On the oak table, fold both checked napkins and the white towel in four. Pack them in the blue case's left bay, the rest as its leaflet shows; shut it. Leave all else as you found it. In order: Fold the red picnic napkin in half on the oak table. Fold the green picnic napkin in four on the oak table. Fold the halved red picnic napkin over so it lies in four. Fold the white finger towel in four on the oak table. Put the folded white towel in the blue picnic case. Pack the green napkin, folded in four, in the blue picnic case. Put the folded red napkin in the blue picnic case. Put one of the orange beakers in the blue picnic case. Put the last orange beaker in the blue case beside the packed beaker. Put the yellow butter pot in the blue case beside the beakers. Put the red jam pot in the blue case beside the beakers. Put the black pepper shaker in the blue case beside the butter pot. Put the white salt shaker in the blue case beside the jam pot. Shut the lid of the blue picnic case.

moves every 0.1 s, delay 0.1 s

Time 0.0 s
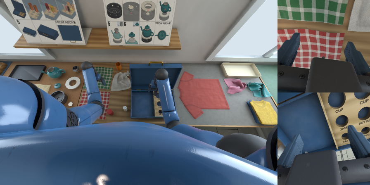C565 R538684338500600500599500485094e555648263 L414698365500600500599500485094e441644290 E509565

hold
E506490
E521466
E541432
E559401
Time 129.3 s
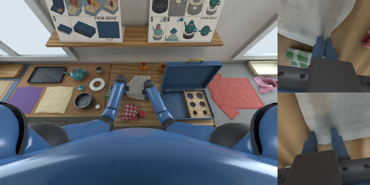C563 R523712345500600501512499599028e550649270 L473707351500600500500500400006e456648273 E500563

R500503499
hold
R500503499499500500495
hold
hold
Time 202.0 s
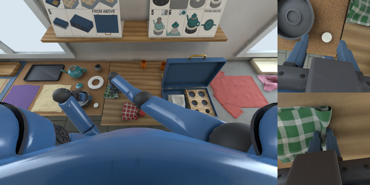C563 R455704355491600500600509499011e511619300 L410668324500594534600500500061e451652248 E500563

R497504499500500500494
R499503499500500499495
R500503498500499499495
hold
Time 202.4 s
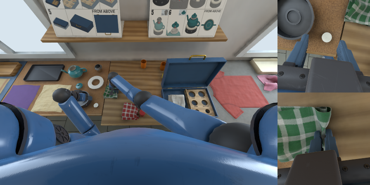C563 R454704355491600500600509499010e510618300 L410669324500594534600500500061e451652248 E500563

R501504499499500500500
hold
hold
hold
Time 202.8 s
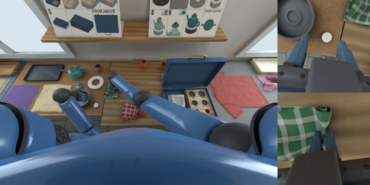C563 R454704355490600500600510500010e510618300 L410668324500594534600500500061e451652248 E500563

hold
R501501498e501500498 L500498500
R501494498e501493498 L500491500e500491500
R500486499e500483500 L500484500e500483500
R500481500e499479500 L500480500e500479500
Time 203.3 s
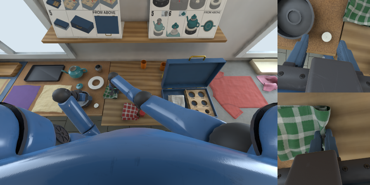C563 R454705355491600499600509499010e511619299 L410668324500594534600500500061e451653247 E500563

R500482499e500482500 L500483500e500482499
R500489500e500489500 L500490500e501489499
R500497500e500496500 Le501496499
hold
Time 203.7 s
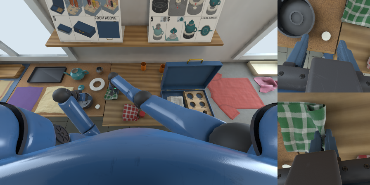C563 R454705355491600500600509500010e510618300 L410669324500594534600500500061e451652248 E500563

hold
hold
R500498500
R500493500501500502500
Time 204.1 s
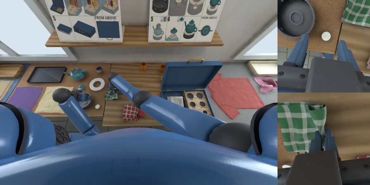C563 R454705355491600499600509500010e511618300 L410669324500594534600500500061e451652248 E500563

R501487499502500505500
R505482498502500508500
R507476498502500510500
R509474497502500511500
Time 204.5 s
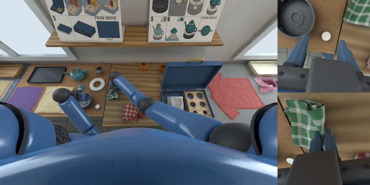C563 R456697354480598503598520500010e520630293 L410669324500594534600500500061e451652248 E500563

R511474496502499510500
R514475495502499509500
R517475494501500508500
R521476494501500508500
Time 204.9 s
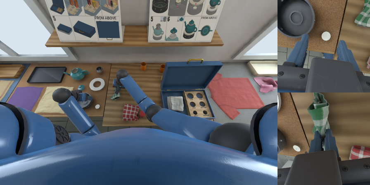C563 R462685352466594505594534501010e530639286 L410669324500594534600500500061e451652248 E500563

R523477493502500508500
R524480493502500508500
R525483493501500508500
R525487493501500506500
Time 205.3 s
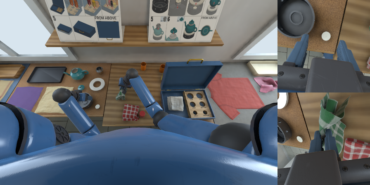C563 R472676349455589508589545502010e539644279 L410669324500594534600500500061e451652248 E500563

R525490494501500504500
R525492494501500502500
R526492493501501502500
R528493493501501502500
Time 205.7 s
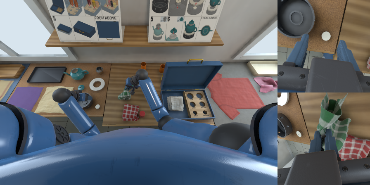C563 R485672346451586510587549503010e546648273 L410669324500594534600500500061e451652248 E500563

R528493493502500502500
R529493493
R529494493501500501500
R530495493501500502500
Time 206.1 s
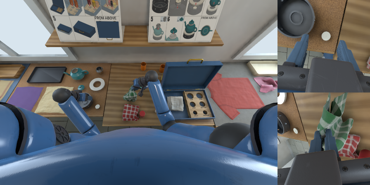C563 R498669343448585512586552504010e552650267 L410669324500594534600500500061e451652248 E500563

R531495494502500502500
R531496494
R530497493501501501500
R530497493501501502500
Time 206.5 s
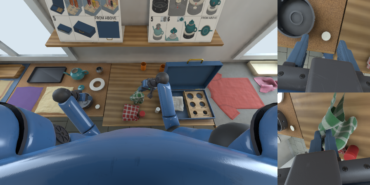C563 R510668341447583514584553504010e556651261 L410669324500594534600500500061e451652248 E500563

R531497493501500502500
R531498494501500501500
R530499494502500501500
R529500494503501501500
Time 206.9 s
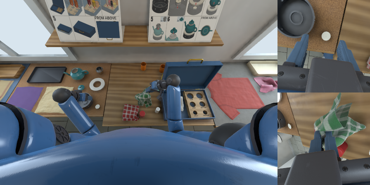C563 R524667338444581516583556506010e558652255 L410669324500594534600500500061e451652248 E500563

R529501493503501501500
R530500493503501501500
R530500493503501501500
R530501493504501500500
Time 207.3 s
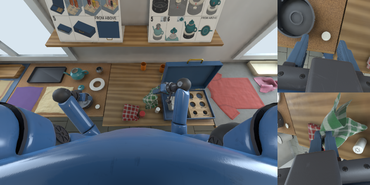C563 R537667335443579521582557507010e559652250 L410669324500594534600500500061e451652248 E500563

R530501493504501500500
R530501494503501501500
R530502495503501501500
R529502496504501501500
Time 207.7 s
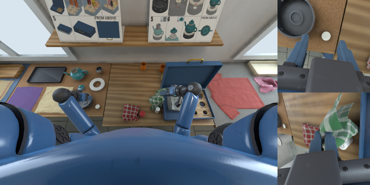C563 R550667332442577527581558509010e559652247 L410669324500594534600500500061e451652248 E500563

R529502497503501500500
R529503499502501501500
R529504500
R529508500501500501500
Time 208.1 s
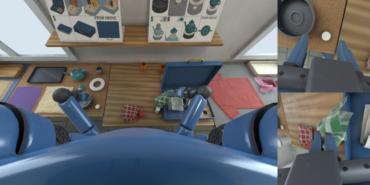C563 R565669331441575530580559510010e560652249 L410669324500594534600500500061e451652248 E500563

R528511500501500502500
R522510500
R515507500
R508503500
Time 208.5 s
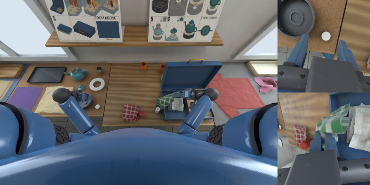C563 R573673331440574531579560511010e562652252 L409668324500594534600500500061e451652248 E500563

hold
hold
hold
hold
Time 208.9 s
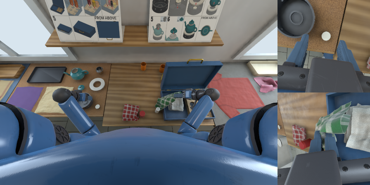C563 R574673331440574531579560511010e562652252 L410669324500594534600500500061e451652248 E500563

hold
hold
hold
hold
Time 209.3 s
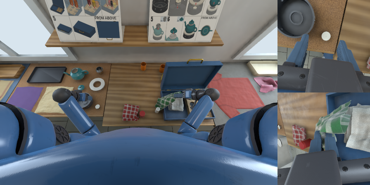C563 R573673331440574531579560511010e562652252 L410669324500594534600500500061e451652248 E500563

R497497502501500499500
R493493504502501498500
R488489506503502497500
R484486508504502495500
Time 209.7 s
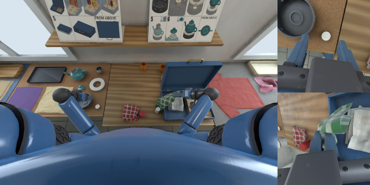C563 R570670334444575534582557511010e561652251 L409669324500594534600500500061e451652248 E500563

R483485509505502494500
R484485509505502495500
R484485509505503495500
R484484509505503495500
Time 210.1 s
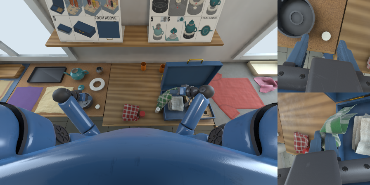C563 R563664337451577541586549512010e559652248 L410669324500594534600500500061e451652248 E500563

R483484508505503495500
R483483507505502495500
R484482507506502495500
R484481507506503495500
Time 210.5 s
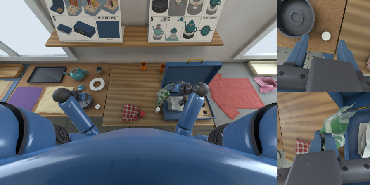C563 R556657341459577549590541512010e558652247 L410669324500594534600500500061e451652248 E500563

R484481507506503495500
R484481507506503494500
R484482507505503494500
R483483507505502495500
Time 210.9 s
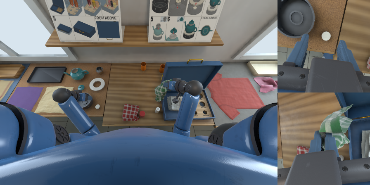C563 R549648344468576557594532510010e559652247 L410669324500594534600500500061e451652248 E500563

R483487507505502495500
R482491507505503495500
R482494507504502496500
R481496506503501497500
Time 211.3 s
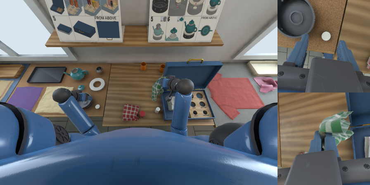C563 R541644347476574563597524509010e559652249 L410669324500594534600500500061e451652248 E500563

R480497507502501497500
R480498507501501497500
R479498507501501498500
R479498507501501498500
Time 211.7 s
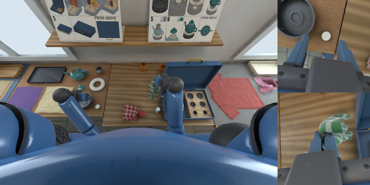C563 R531643350481573565598520507010e558652252 L410669324500594534600500500061e451652248 E500563

R478498506502501498500
R478498506502501498500
R478497507501500498500
R477498507501500498500
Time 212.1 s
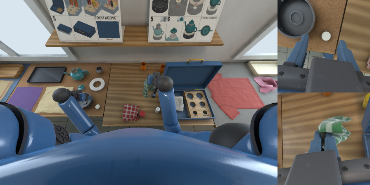C563 R522642353484572567598516507010e555652257 L410668324500594534600500500061e451652248 E500563

R476499506501501498500
R476499506501501497500
R476498506502501497500
R476499506502501498500
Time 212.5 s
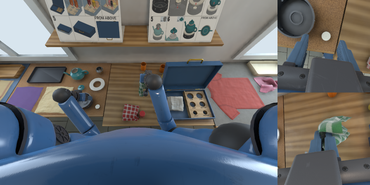C563 R511642356488571569599512505010e550651262 L410669324500594534600500500061e451652248 E500563

R475499506501501498500
R475499506501501498500
R480499505
R486499504501500499500
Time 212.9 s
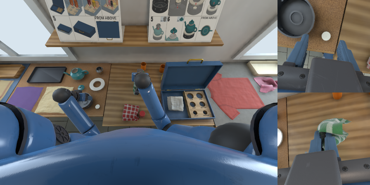C563 R502642358491571570599509504010e545649266 L410669324500594534600500500061e451652248 E500563

R493500501
R498500500
R500500500500500500500
R500499500
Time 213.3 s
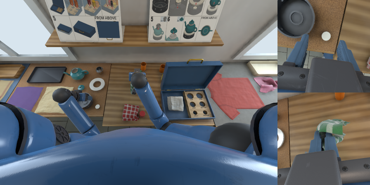C563 R500642359491570570600509504010e543649267 L410669324500594534600500500061e451652248 E500563

hold
hold
hold
hold
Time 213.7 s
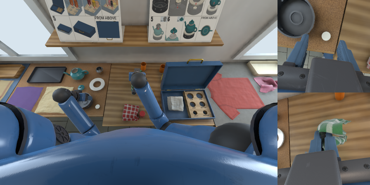C563 R500642359491571570600508504010e544649267 L410669324500594534600500500061e451652248 E500563

hold
hold
hold
R490500501
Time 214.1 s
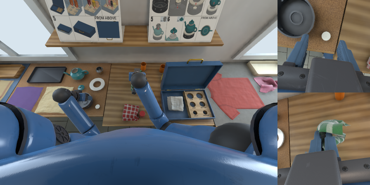C563 R500641359491571570600508504010e543649267 L410669324500594534600500500061e451652248 E500563

R479500502
R468500503499500500500
R460500504
R459501504499499501500
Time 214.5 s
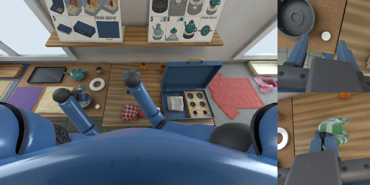C563 R487642360492571570600508503010e536646271 L410668324500594534600500500061e451652248 E500563

R462501504
R466501503
R469500503499500501500
R472501503
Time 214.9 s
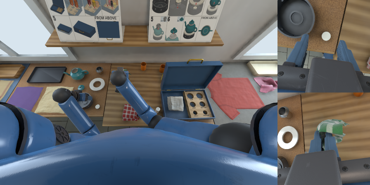C563 R469642362490572569599510504010e527642276 L410669324500594534600500500061e451652248 E500563

R474502503499499501500
R477502502
R480501502
R484502502499500501500
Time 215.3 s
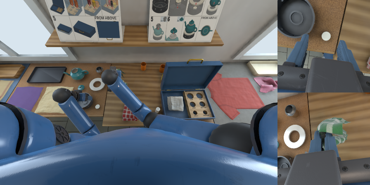C563 R460643363489572568599510504010e521638278 L410669324500594534600500500061e451652248 E500563

R486502501
R489503501499499501500
R492503501
R495503501
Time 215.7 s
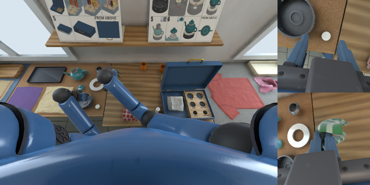C563 R455645364488573567599512505010e519637279 L410669324500594534600500500061e451652248 E500563

R497504500499500501500
R501508500497499503500
R505513500495498504500
R509518500494498504500
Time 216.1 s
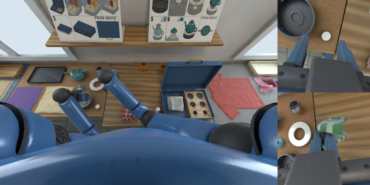C563 R456649364484576563599516506010e521637280 L410669324500594534600500500061e451652248 E500563

R511522500493498504500
R513525500493498504500
R514525500494498504500
R515523500494498504500
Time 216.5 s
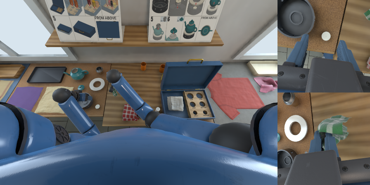C563 R461659364478580555597522507010e527640279 L410669324500594534600500500061e451652248 E500563

R515519500494498503500
R515517499495498503500
R516517499495499503500
R517517500495499503500
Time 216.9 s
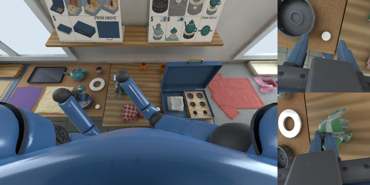C563 R469668364472584547596528507010e533643278 L410669324500594534600500500061e451652248 E500563

R518517500495499503500
R518516500495498502500
R519515500496498502500
R520516500495499503500
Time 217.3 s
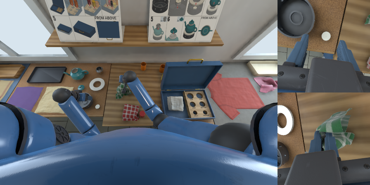C563 R476674364469586541595531507010e538645276 L410669324500594534600500500061e451652248 E500563

R519516500495499503500
R519515499495499503500
R519515499495498503500
R519515500496498502500
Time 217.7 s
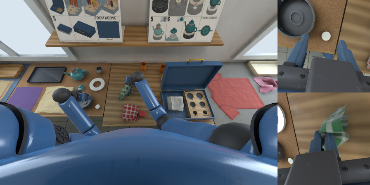C563 R484681364464587534593536507010e543646275 L410669324500594534600500500061e451652248 E500563

R519515500496499501500
R519515500495500500500
R519514500495499500500
R519514500496499501500
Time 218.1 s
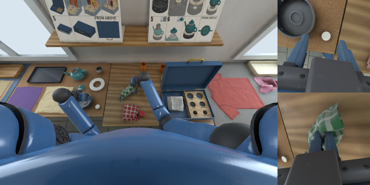C563 R492688364462588527592538506010e547647275 L410669324500594534600500500061e451652248 E500563

R520514500496499501500
R520514500496499501500
R519514499495499501500
R519514500495499500500
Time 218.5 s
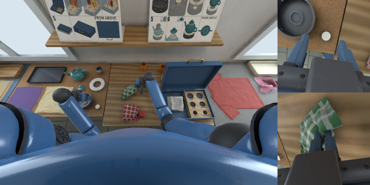C563 R501694364460589520592540504010e549647276 L410669324500594534600500500061e451652248 E500563

R519514500496499500500
R519515500496499500500
R518515499495499499500
R518515500494499498500
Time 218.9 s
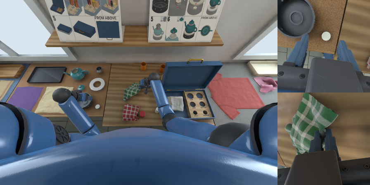C563 R509701364460591514592540503010e551647278 L410669324500594534600500500061e451652248 E500563

R518515500495499497500
R514512500496499498500
R510508500497500499500
R506504499
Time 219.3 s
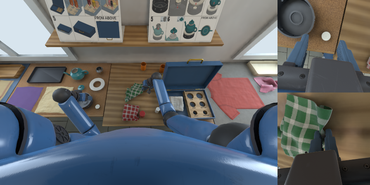C563 R516707364462592507593538501010e552645281 L410669324500594534600500500061e451652248 E500563

R502501499
hold
hold
R499500500500500500510
R499500501500499500533
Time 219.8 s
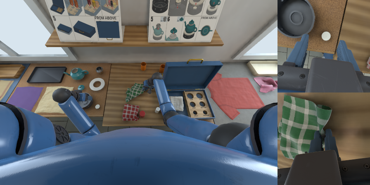C563 R516707364462592507593538501010e553646281 L410669324500594534600500500061e451652248 E500563

hold
R500498500500500499540
R501496500501500498526
R502493500501500497518
